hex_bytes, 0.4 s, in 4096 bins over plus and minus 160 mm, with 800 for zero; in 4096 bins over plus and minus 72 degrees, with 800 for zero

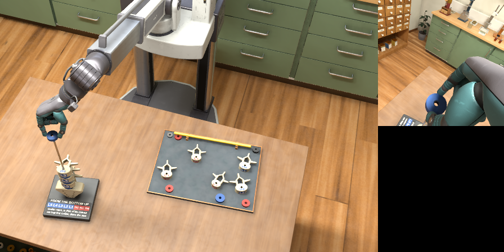R -388 1218 870, -4 94 -34, -99 -1 10, 13, tips 15 23 122, 15 69 123, 7 34 78, -9 29 70, -17 31 62. Base. Camera 1615, 2 80 60, 100 -3 0

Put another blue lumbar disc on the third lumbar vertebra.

7D28028778067FC80AFEC800800800800800800800800800800800800800800800800800800
